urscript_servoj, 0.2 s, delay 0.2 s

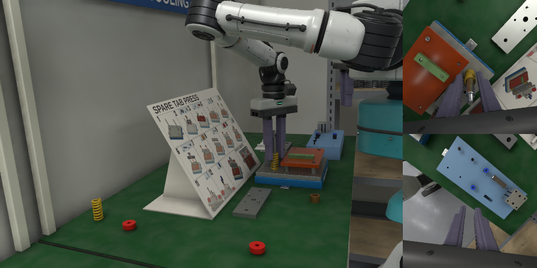R joints 100 71 -90 125 -82 97 1, 359 -300 177, 0 -1 -100, 80 -60 0, 18. L joints 107 31 -117 120 94 -68 69, 363 112 80, 1 0 -100, 26 96 0, 28. Torso joints 334. Base. Camera -244 907 370, 74 -64 -22, -66 -75 -6
servoj([1.7471, 1.2405, -1.5633, 2.1739, -1.4291, 1.6844, 0.0107]) # right
rq_move(219) # right
servoj([1.8695, 0.5463, -2.0357, 2.0964, 1.6409, -1.1838, 1.2105]) # left
rq_move(199) # left
set_torso([0.334])
set_base([0.000, 0.000, 0.0000])

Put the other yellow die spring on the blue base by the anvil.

servoj([1.8827, 0.5515, -2.0235, 2.1001, 1.6589, -1.1965, 1.2052]) # left
rq_move(189) # left
set_base([0.000, 0.000, -0.0001])
